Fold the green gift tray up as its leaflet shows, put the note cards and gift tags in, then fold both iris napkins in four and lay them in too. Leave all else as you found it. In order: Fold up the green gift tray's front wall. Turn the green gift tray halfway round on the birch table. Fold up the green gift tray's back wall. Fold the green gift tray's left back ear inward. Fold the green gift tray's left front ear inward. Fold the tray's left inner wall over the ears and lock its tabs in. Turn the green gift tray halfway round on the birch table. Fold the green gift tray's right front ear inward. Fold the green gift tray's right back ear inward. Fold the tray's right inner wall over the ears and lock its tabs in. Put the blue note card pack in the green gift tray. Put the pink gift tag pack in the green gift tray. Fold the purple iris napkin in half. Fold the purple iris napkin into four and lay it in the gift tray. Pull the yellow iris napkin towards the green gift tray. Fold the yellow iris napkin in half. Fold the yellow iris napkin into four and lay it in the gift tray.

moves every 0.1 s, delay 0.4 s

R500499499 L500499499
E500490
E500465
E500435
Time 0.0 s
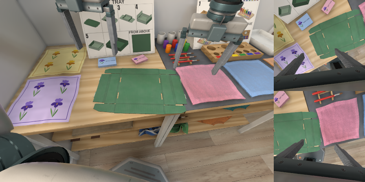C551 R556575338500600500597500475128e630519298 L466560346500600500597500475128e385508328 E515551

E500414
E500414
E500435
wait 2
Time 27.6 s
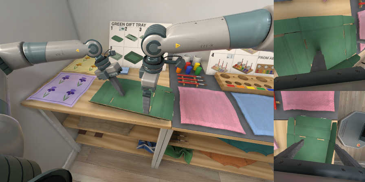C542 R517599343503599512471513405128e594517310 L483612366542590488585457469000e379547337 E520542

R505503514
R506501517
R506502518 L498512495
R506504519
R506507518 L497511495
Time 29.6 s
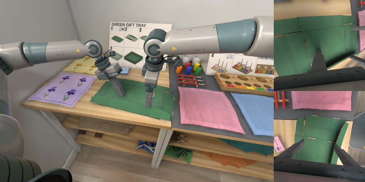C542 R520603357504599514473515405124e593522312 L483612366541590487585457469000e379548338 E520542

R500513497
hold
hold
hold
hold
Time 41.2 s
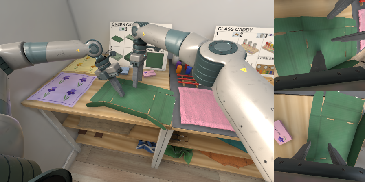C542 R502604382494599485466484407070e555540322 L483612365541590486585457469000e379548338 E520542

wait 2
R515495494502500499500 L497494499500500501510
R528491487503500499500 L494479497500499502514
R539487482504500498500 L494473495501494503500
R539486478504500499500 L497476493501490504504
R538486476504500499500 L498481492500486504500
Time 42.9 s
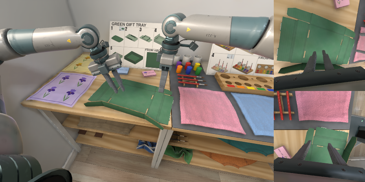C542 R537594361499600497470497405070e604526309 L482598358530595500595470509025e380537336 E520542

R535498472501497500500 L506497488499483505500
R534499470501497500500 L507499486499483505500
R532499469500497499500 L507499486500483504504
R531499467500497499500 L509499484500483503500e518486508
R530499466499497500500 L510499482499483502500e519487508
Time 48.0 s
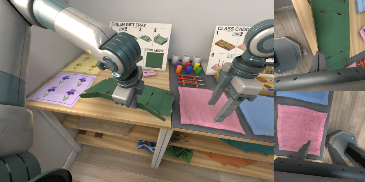C542 R576592322500600499482499402070e645525273 L500595332509596526533473590002e418509347 E520542

R512500489e509500486 L513501495497485501500
R514500487 L513501497497484501500
R514500487 L512502498496484500500
R514499487 L513502499496483500500
R513499487 L513502499496483500500
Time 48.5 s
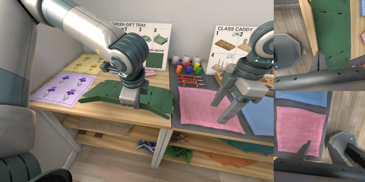C542 R579592319500600500482500402070e648525270 L503595330505597524519476595002e426507349 E520542

R511499488 L513501501497482500500e518498502
R509499490 L512501503497482499500e515498501
R506499494 L511501505497482499500
L511501506497482499500
L511501509498481499500
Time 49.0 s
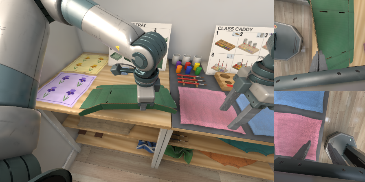C542 R586592314500600500482500402070e652526262 L509597330498598518493482598002e435506350 E520542

L511501512499480499500
L510501514500480499500
L510501515500480499500
L509501516500480499500
L507500518500480499500e508501500
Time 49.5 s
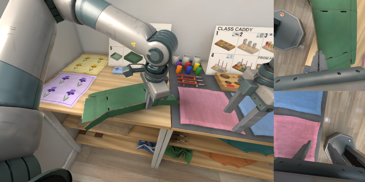C542 R587592313500600499482499402070e654527260 L515598334495599513464486592002e441506351 E520542

L506500519500480499500e506501500
L505500519500480499500e506501500
L504500520500479499500
L503500520500479499500
L501499521500479499500
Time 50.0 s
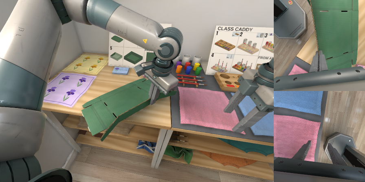C542 R587592313500600499482499402070e653527260 L519598342492599510436487576002e444507351 E520542

L500499521500479499500
L498500520500479500500
L497500520500479500500
R499499499 L496500520501479499500
L494499520501479499500
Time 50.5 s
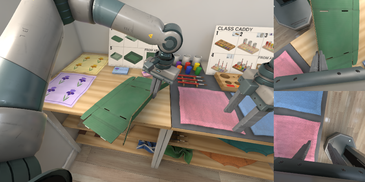C542 R587592313500600499482499402070e653527260 L520598350490599507417488554002e445508351 E520542

L492500519500479499500
L491500519500479500500
L490500519500479500500e497501500
L489500518501479500500
L488499516501479499500
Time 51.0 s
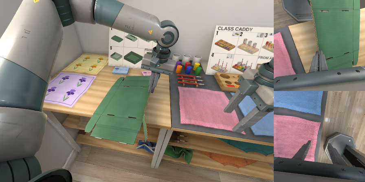C542 R587592312500600499482499402070e653527260 L518599361489599503403489520002e444509352 E520542

L487499516501479499500
L486500516500480499500
L486500515500480500500
L486501513500480500500
L486500513500480500500
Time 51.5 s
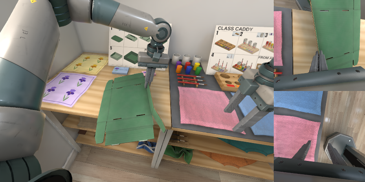C542 R587592312500600499482499402070e653527260 L513599369489599499401489487002e440509352 E520542

L486501513500481500500
L486502512500481500500
L486504511501481500500
L486505510501482500500
L486506510501482500500
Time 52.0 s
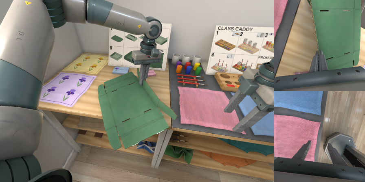C542 R587592312500600499482499402070e653527260 L508599375490599496409489460002e437510352 E520542

L486508509500482500500
L487510508500483500500e494504501
L487511507500484500500
L487510506500484499500e490510503
L488510505500484499500e487517505
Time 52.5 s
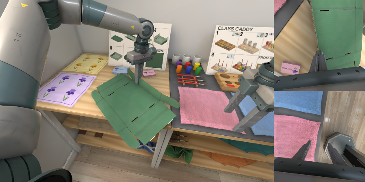C542 R587592312500600499482499402070e654527260 L502602380492599494425490435002e432511352 E520542

L488510504500484500500e487516504
L489511503501486500500
L493508501502491499500
L496507500503496498500
L499504499503499498500
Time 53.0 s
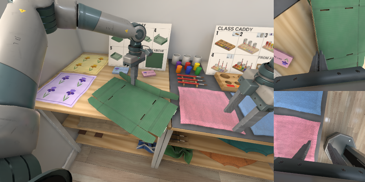C542 R587592312500600499482499402070e654527260 L496607383494599491444490418002e427514352 E520542

hold
hold
hold
hold
hold
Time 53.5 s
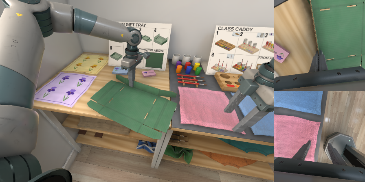C542 R587592312500600499482499402070e654527260 L494611384497600494453493412002e423517352 E520542

R499499499
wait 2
R487499500501502500504 L499498499500499500538
R474499501502505499508 L499497500500499500540
R464498502502506499500 L499496500500500500540
R462498503502507499504e480487528 L499495499500500500540
R462499503502507500500e478486527 L499496496501500498540
R463499502502507500504 L500497493502500497540
R463499502502507500500 L500498490503500495529
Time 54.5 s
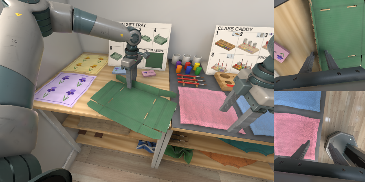C542 R580592313501600501478501403078e650525265 L494610384497600494454493412059e423517352 E520542

R463499502502507499505 L500499488503500494500
R463499503503507500500 L499499487503500492500
R463499502503507500504 L499499486503500492500
R464499502502507500500 L500498486503500492500
R464499502502506500505 L501498486503500493500
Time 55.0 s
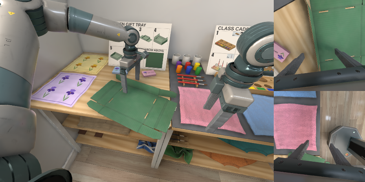C542 R563591314502600504467504406091e639518278 L494609381502600497454498411128e418516351 E520542

R464500502502506500500e467488524 L500499488502499493500
R464500502503506499506 L500499490502500495500
R464500503505505498500 L500499493501500496500
R464500504508502496507
R463501504510500495500
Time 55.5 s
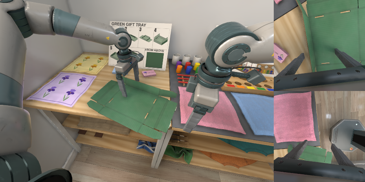C542 R548591316503600507458508409100e629514287 L494609376513599502454507412128e410517348 E520542

R462502504511500495507
R462503504511500495500
R462504504511500495505e443485515
R464505504511500494500
R466506504511500495503
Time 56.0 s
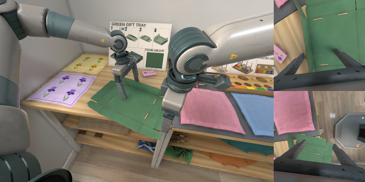C542 R530592318510598519455521413120e605506299 L494609374517598503454510412128e405518346 E520542

R468507504511500495500
R472509504511500495500
R476512504512499494500
R479517504512499494500
R482524504512499494500
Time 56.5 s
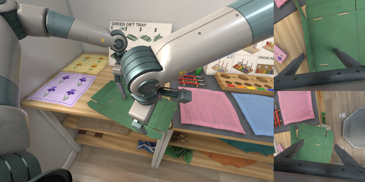C542 R514595320519592535457539419128e578499305 L494609374517598503454510412128e406518346 E520542

R486528504512500494500
R491521503
hold
R500501499501500500500
hold
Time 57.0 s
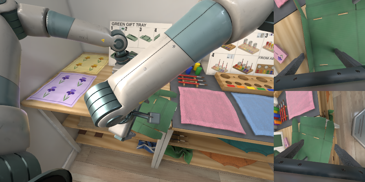C542 R504604322527582551462558428128e553502308 L494609374517598503454510412128e406518346 E520542

hold
R500499499
L501502499
L502504499
L502507499
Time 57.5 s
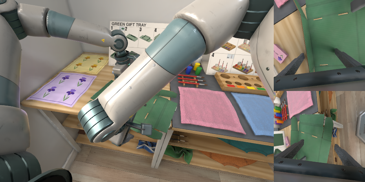C542 R503606323528580554463561430128e549503308 L494609374517598503454510412128e406518346 E520542

L502507499
L502508499
L502509500
hold
hold
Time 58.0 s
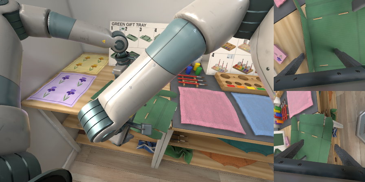C542 R503606323528580554463560429128e549503308 L495610374517599502454510412128e406518347 E520542

hold
L502508500
L502509500503499498500
hold
hold
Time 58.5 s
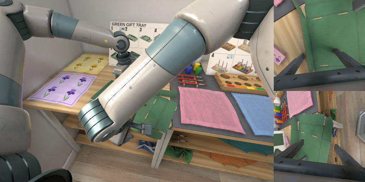C542 R503607323528580554463560429128e549503308 L495611375515599500454507412128e408519348 E520542

R504499504501499500500
R508498508502499499500
R509498511
R508498511
R505496508
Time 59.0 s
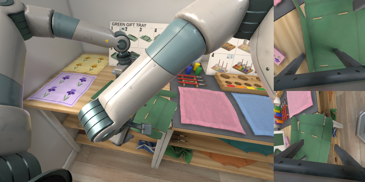C542 R503607323528580554463561429128e549503308 L495611375515599500454506412127e409519348 E520542

R503493504e505493497
R502490501
R502488501
R501488502
R501488502
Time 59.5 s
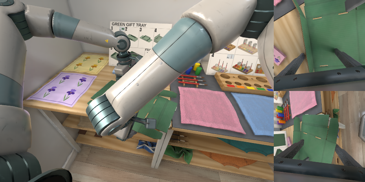C542 R506605327528579555464562430128e553502308 L495611374514599500454506412127e409519348 E520542

R501487503
R502487504
R503487505499500502500
R503489506497500503500
R504490508495500504500 L501509500
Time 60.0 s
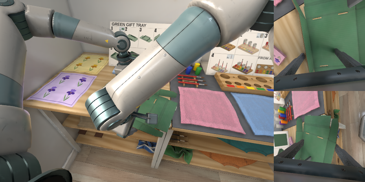C542 R506601328529579555465562430128e555499307 L495611375515599500454507412127e409519348 E520542

R505492509494500504500
R506493511493500504500
R506494512493500504500
R506496513493500504500
R507497513493500504500
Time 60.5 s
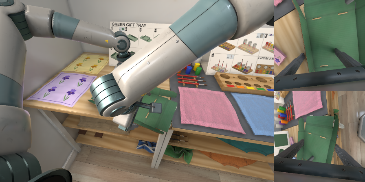C542 R508597331526582551463557427128e563498306 L495611375515599500454507412127e409519348 E520542

R507497514494500504500
R507498514495500504500
R506500514496501504500 L500510499
R506502514497501503500
R506504513497501503500
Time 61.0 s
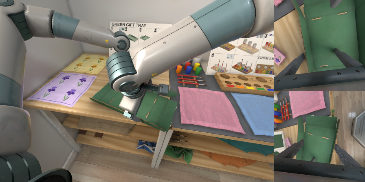C542 R511596336521589540461545420128e574502308 L495611375515599500454507411127e408519348 E520542

R506506513497501503500
R506507512497501502500
R505507510498500502500
R503506508
R502505506
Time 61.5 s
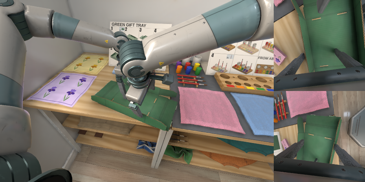C542 R513598341517593533458537417128e581506309 L495611375515599500454507411126e408519349 E520542

R502504504
hold
hold
hold
hold
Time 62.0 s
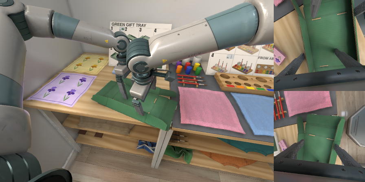C542 R514600344515594530458534416128e583509310 L495611375515599500454507411126e408519348 E520542

R500501502
R501501504501499500500
R501501505501498500500
R501501505
R502502504
R502502504
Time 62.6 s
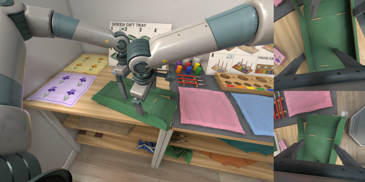C542 R515600345515594530458534415128e584510310 L495611375515599500454507411126e408519348 E520542

R502503504
R502503504
R503503504
R503503505
hold
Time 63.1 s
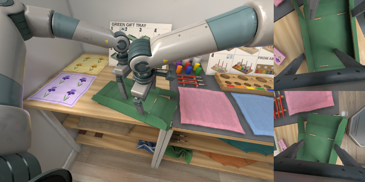C542 R515600346514594530460533415128e584510310 L495611375515599500454507411126e408519349 E520542

R501500500500500500500
hold
hold
hold
hold
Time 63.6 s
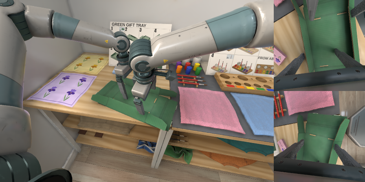C542 R515601346514595529460532414128e585511311 L495611375515599500454507411126e408519349 E520542

hold
R500496497503500499500
R498492494504501498500
R496491490504501498500
R495493489
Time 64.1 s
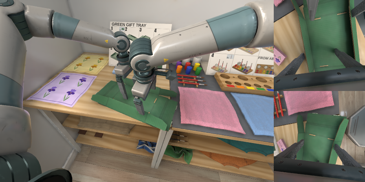C542 R515601346513595528459531414128e585511310 L495611375515599500454507411126e408519348 E520542

R495496488
R494498487
R494500487
R494501487
R495503488
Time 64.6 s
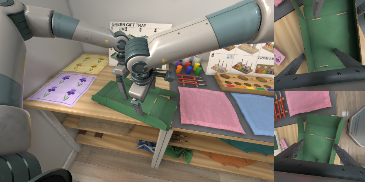C542 R513598342515594532459535416128e583508309 L495611375515599500454507411126e408519348 E520542

R496502489500499500475
R496498486497495502500
R495493482493490503460
R497490480491487504478
R499492479491486505471
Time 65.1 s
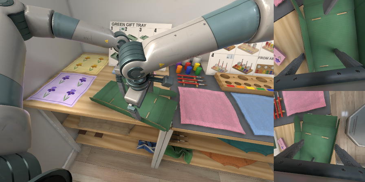C542 R511598337515594532459535416128e580507309 L495611375515599500454507411126e408519348 E520542

R503496477492486504500
R507499475492485503476
R511500473493484502500e527508495
R515501471493484502480e530508493
R518502470494484503500
